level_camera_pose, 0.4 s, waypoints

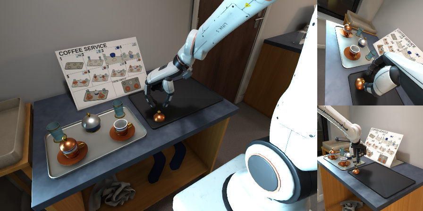R -4 447 581, 0 100 1, -96 0 27, 27, tips 21 42 177, 34 91 178, 9 91 178, -14 57 94, -30 55 85. Base. Camera 1348, -1 62 78, 100 2 0
R499612395500600501404500527027t500500500i500500500m500500500r500500500l500500500 B500500500

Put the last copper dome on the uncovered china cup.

R499621395500600501404500527027i499500500l500500499
